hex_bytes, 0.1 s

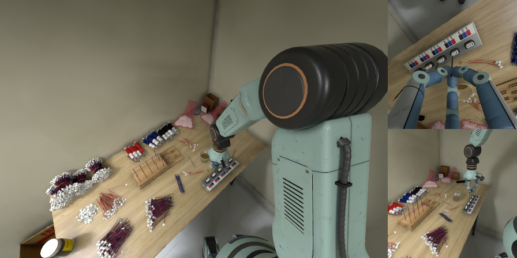R 116 654 326, 4 100 -5, -94 5 34, 0, tips 0 -9 147, 5 3 146, -5 3 146. Base. Camera 796, 0 76 66, 100 0 0

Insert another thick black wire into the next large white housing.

7FF802828800800800FFF800800800800800800800800800800800800
